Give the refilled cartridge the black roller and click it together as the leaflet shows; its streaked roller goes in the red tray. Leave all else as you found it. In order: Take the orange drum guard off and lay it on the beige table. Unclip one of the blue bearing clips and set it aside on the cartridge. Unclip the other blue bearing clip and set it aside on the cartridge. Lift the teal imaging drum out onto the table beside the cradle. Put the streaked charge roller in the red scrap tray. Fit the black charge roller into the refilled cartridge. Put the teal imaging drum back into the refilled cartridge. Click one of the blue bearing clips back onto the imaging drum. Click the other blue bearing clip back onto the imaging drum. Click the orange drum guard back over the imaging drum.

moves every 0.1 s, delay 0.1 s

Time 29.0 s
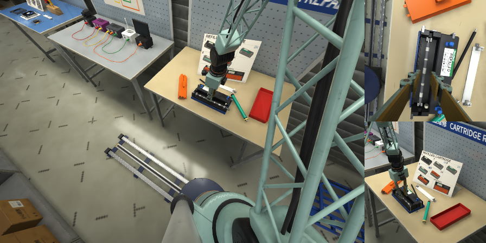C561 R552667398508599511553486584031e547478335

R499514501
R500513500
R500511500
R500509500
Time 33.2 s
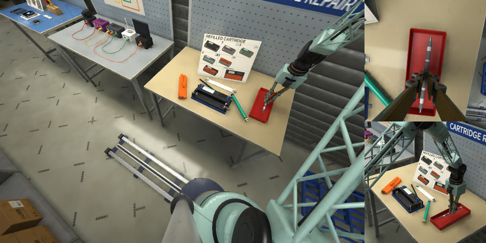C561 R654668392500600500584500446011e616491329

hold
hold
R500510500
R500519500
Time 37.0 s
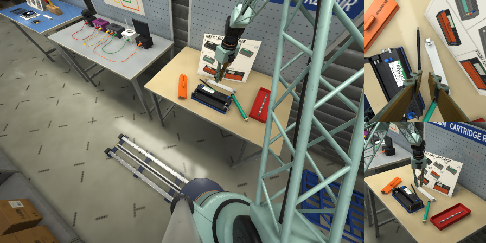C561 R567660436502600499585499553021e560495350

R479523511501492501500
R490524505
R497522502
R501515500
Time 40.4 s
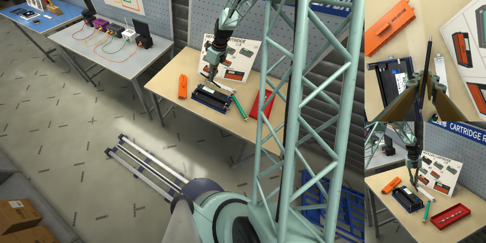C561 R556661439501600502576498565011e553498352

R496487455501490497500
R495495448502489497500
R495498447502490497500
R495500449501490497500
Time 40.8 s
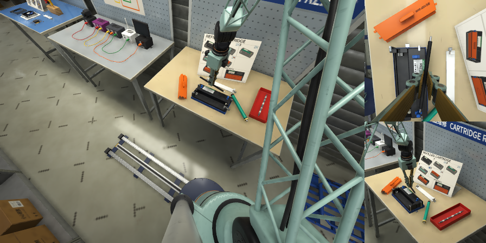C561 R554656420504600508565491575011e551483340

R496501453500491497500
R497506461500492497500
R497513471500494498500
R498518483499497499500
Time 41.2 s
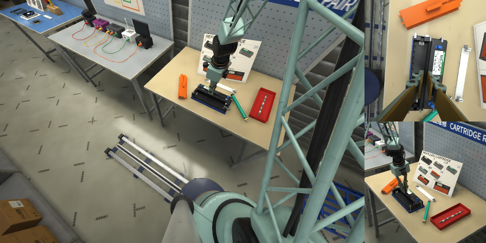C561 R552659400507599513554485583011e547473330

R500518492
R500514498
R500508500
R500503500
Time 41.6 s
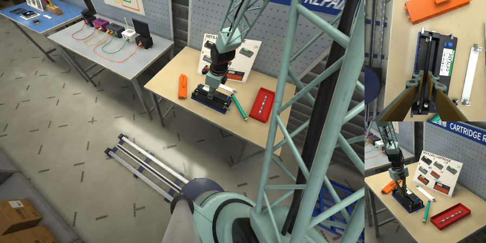C561 R552665398507599512553486583011e547476333

hold
hold
hold
R500508500500499499500
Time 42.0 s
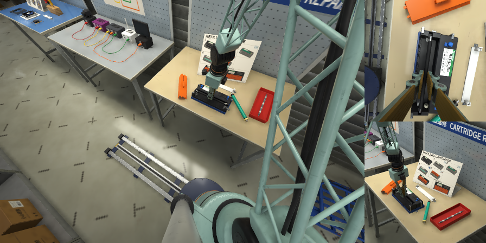C561 R552665398507599512553486583011e547477334

R500516500
R499518500
R499513500
R500510500
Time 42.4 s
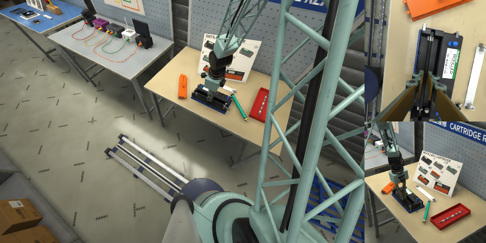C561 R552671398508599512552486584011e547480338

R501509500
hold
hold
hold
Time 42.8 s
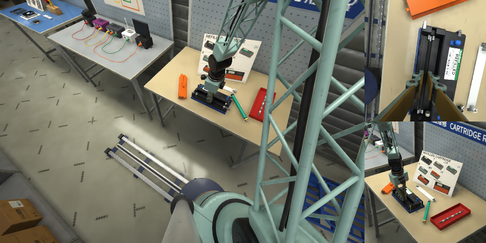C561 R552674398508599512553486584011e547482340

R499501500500500500510
R500501500500500500509
hold
hold
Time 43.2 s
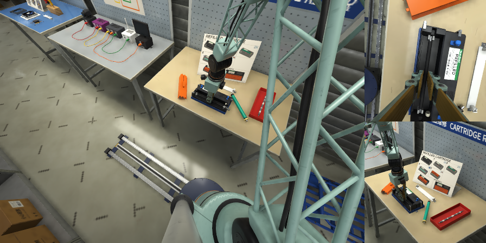C561 R552674398508599512553485584020e547482340

R500498500
R499491500
R500481500
R501472500
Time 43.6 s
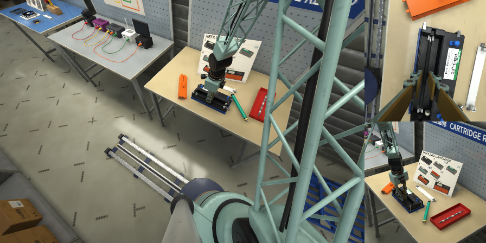C561 R552672398508599512553486584020e547482339

R505469499499502500500
R518475496499508500500
R533485493499514501500
R549494491499521501500
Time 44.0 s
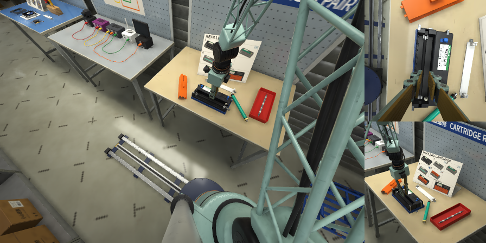C561 R557660397509599512559486579020e549473331

R559499488498525501500
R562500488498527500500
R561500488499527500500
R555501488499524499500
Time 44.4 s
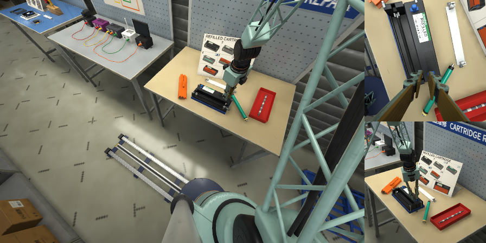C561 R584659391509599506587489548020e568472328

R549503490499521499500
R539509493499517499500
R531515494499512498500
R519519497499507498500
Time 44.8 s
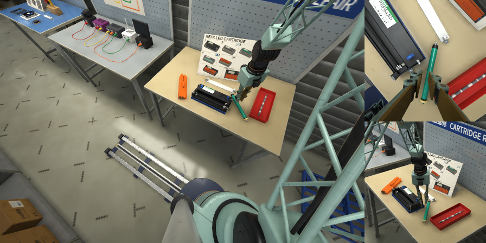C561 R600662388509600503596491527020e577474328

R509519499
R504515500500501498500
R502509500
hold
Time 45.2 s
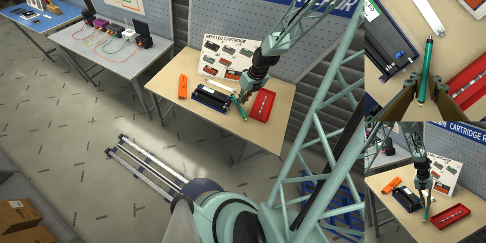C561 R605669387510599501597490522020e582480333

R500501500
hold
hold
R501507500500500500513
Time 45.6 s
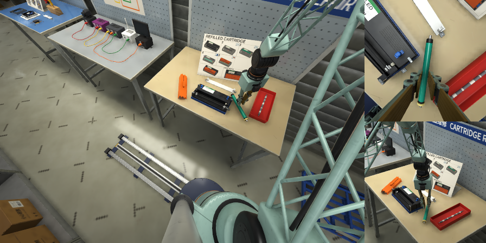C561 R605669387511599502597489522020e581480333

R501514500
R502519501
R502518500
R502514500500500500500
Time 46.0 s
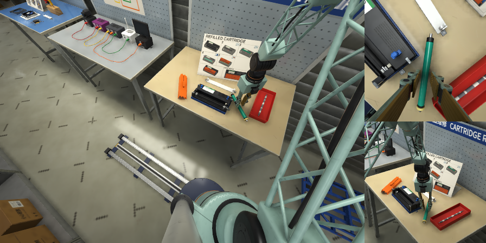C561 R605675388511599501597489522033e583484337

R501510500
hold
hold
R500500500
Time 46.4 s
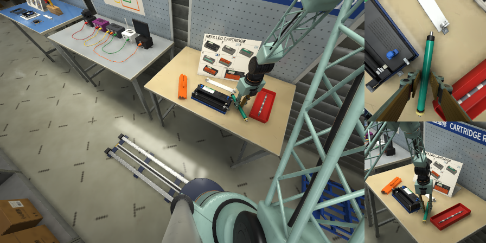C561 R606679387511599501597489522033e584487339

hold
R500501500500500500467
R500500500
hold
hold
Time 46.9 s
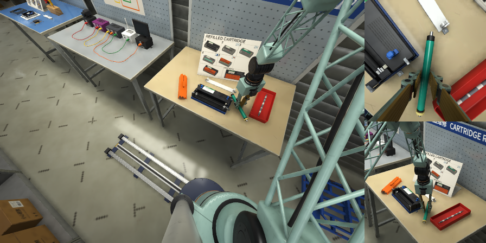C561 R606679387511599501597489522024e584487339

hold
hold
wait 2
R500490500
R500478500
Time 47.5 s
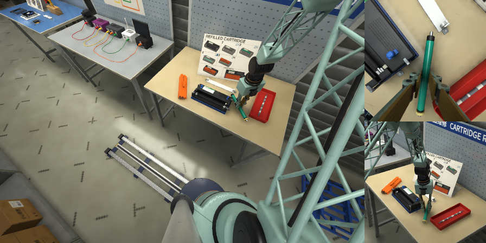C561 R606679387511599501597489522023e584487339

R499463500
R497455501500499500500
R488456502499495500500
R476465505499490500500
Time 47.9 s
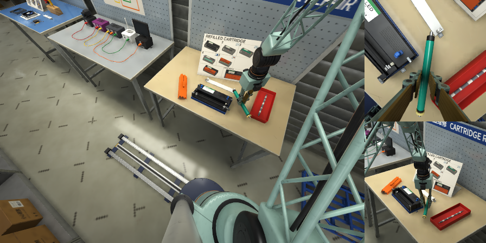C561 R605665388511599502597489523023e581477331

R458481509499483500500
R443493511499477501500
R435500513500473501500
R434500513500473501500
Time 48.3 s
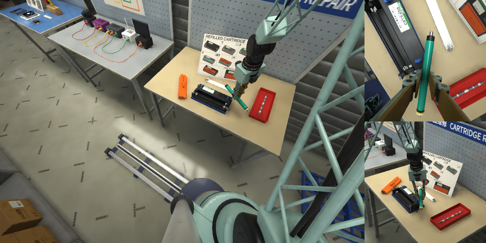C561 R589655391511599504589489545023e569471326

R439500512500475502500
R445501510500477503500
R454505509500481503500
R463509507501485503500
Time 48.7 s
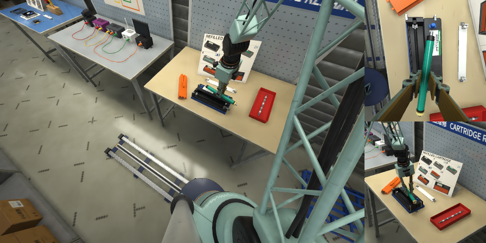C561 R563655396509599507566489575023e553471328

R477516505501490503500
R489519502501495502500
R497516501
R500510500
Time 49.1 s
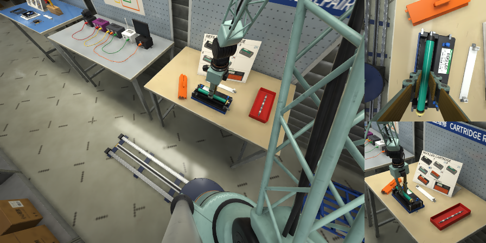C561 R552661398507599509553489584023e548474332

hold
R500502500
hold
hold
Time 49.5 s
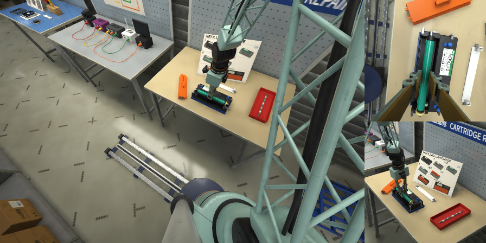C561 R552664398506599509553489584023e548476333

R500505500
R500509500
R500511501
R500509500
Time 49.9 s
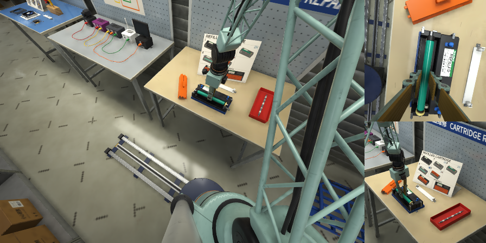C561 R552666398506599509553489584023e548477335

R500507500500500500500
R500506500
hold
R500501500
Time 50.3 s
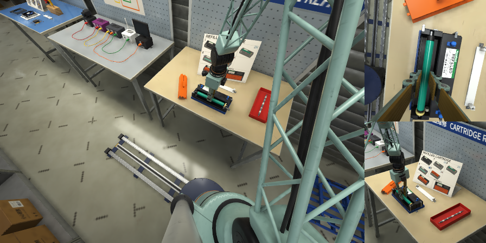C561 R552669398506599509553489584023e548480337

hold
hold
R500501500500500500510
R500501500500500500507
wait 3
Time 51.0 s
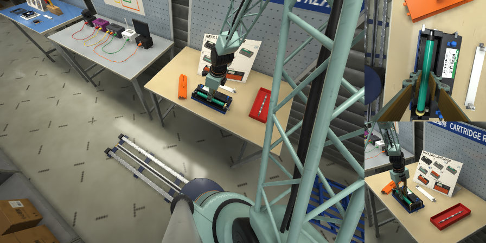C561 R552669398506599509553489584023e548480337

hold
hold
hold
R500495500
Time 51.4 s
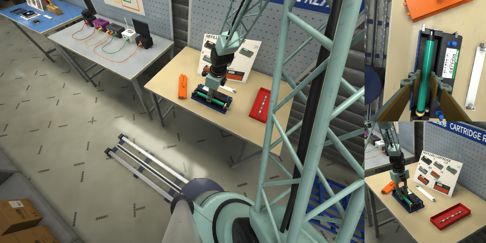C561 R552670398506599509553489584030e548480337

R500487500
R501479500
R503474500
R513477500498500501500
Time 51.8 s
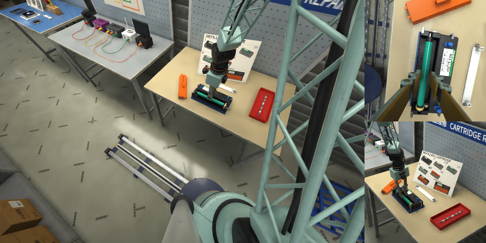C561 R552663398506599509553489584030e548477334

R527485499497500502500
R538494499496500502500
R543498498496500502500
R541500499496500502500
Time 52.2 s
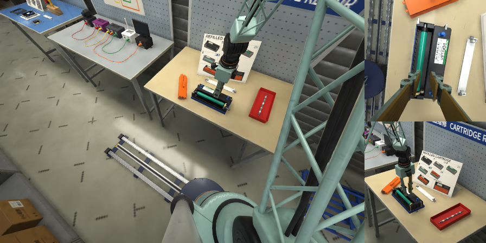C561 R564657398503600505553494584030e556473330

R537501499497500502500
R530500499498500501500
R524500499498500500500
R516501499
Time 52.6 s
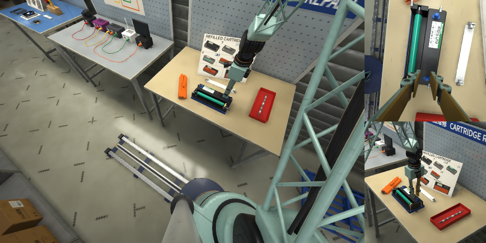C561 R579657397500600501553499585030e567475331

R509503500499500499500
R504503500
hold
hold
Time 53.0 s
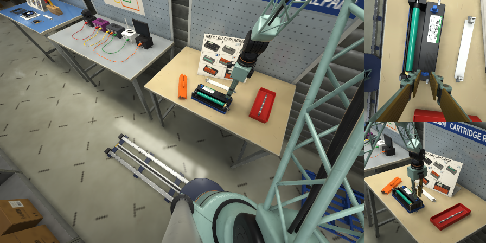C561 R583658397500600500553500585030e571476331

hold
hold
R501507500
R501514500
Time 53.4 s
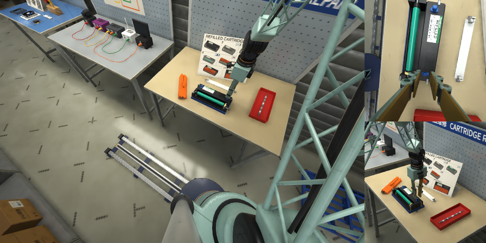C561 R583658397500600500553500585030e570476332

R501516500
R500510500
R500504500
R500502500
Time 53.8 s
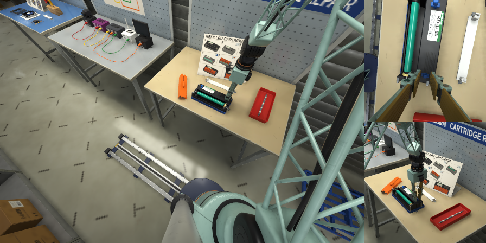C561 R583664397500600500553500585030e571480335

hold
hold
R500500500500500500470
hold
hold
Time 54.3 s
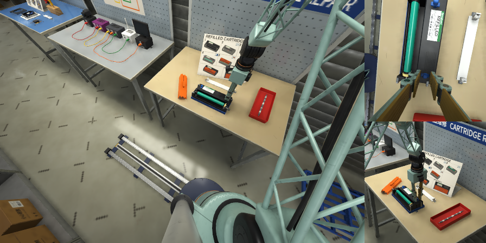C561 R583664397500600500553500585027e571480335

hold
hold
hold
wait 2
R499493497
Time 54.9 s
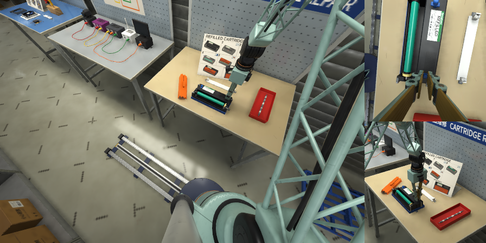C561 R583664397500600500553500585013e571480335

R498486492
R495487481
R493494471
R493499470499501501500
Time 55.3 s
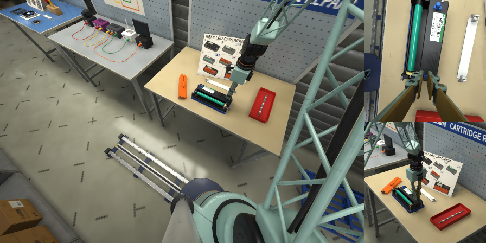C561 R582660393500600500553499585013e570475331

R495500475
R497502483
R498503491
R499501496
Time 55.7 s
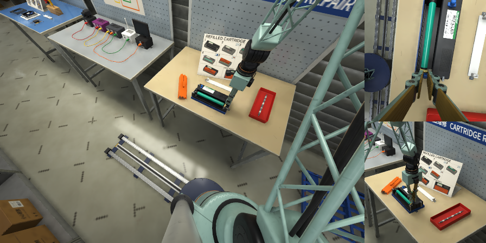C561 R579660382500600501554499584013e570471327

hold
hold
hold
R500506500
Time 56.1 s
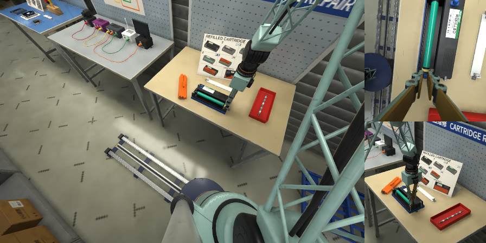C561 R579660381500600500554501584013e570472327

R500510500
R500512500
R500511500
R499511500501500500500
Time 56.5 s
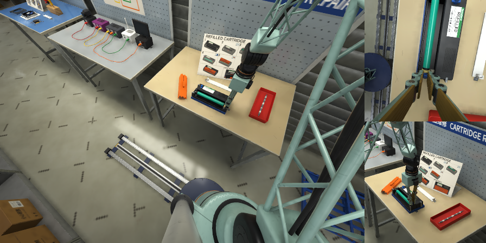C561 R579664381500600499554501584013e570474329

R499513500
hold
hold
R499508500
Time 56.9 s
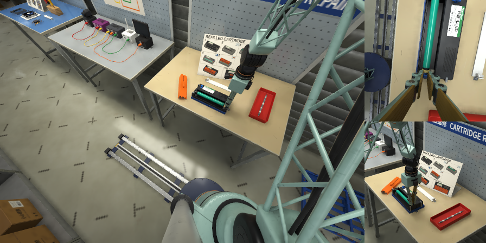C561 R579664382501600500554500584012e570474330

R499502500
R499500500
hold
hold
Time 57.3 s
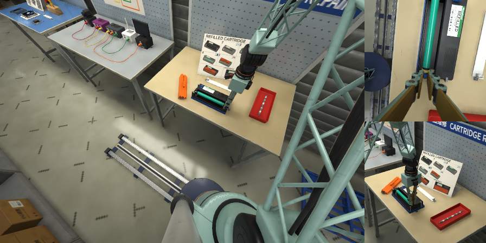C561 R579664381501600500554500584013e570474329

hold
R499499500
hold
R500500500500500500500
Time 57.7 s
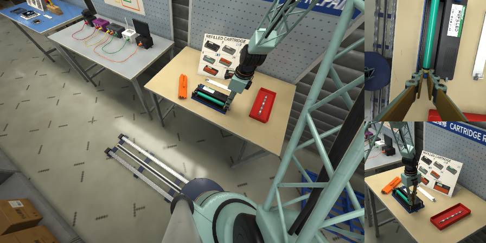C561 R579664381501600500554499584013e569474329

hold
hold
R500500500
hold
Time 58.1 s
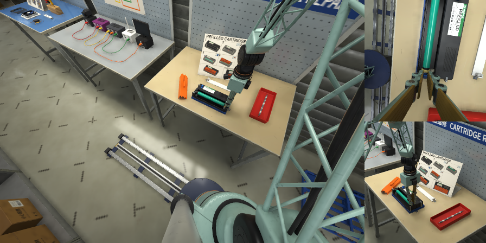C561 R579664381501600499553500585013e571474329

hold
hold
R501500500500500501500
hold
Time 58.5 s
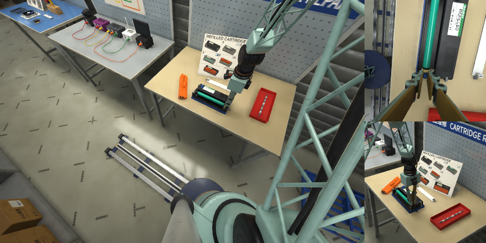C561 R580664381505600498554499584013e568474330

R501500500
hold
hold
hold
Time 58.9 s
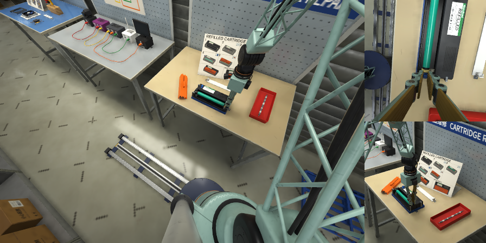C561 R580664381506600498555499584013e568474330

hold
hold
R501500500500499498514
hold
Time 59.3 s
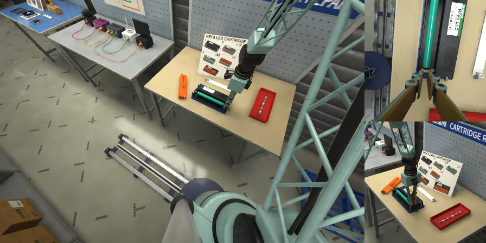C561 R580664381506600498554499584013e568474330

hold
hold
R500499500
R499493500501500503500
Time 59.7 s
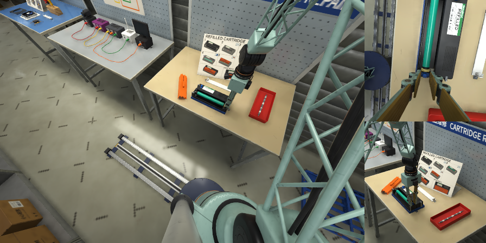C561 R580664381503600499554499584027e569474330

R497486501501499503500
R493484506
R486487515
R477493525
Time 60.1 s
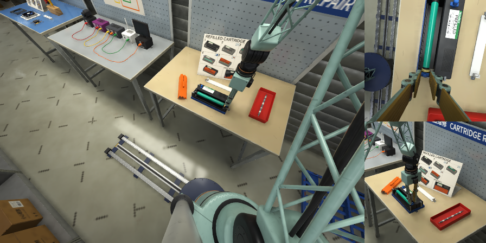C561 R578659383500600501553499585027e568471327

R469497533
R465501537
R464501538
R464500538
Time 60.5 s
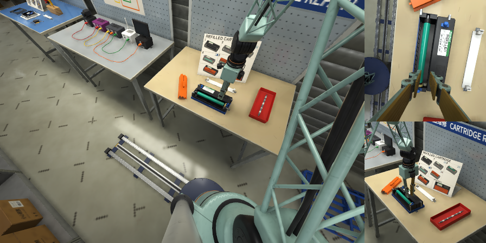C561 R566657395501600499554500584027e560474331

R464500538
R466501536
R468501533
R472501529
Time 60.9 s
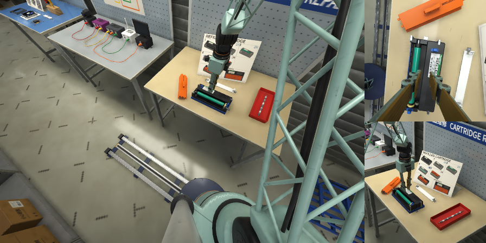C561 R551657412501600499554501584027e550481338

R477500525
R482501520
R486501515
R491502510
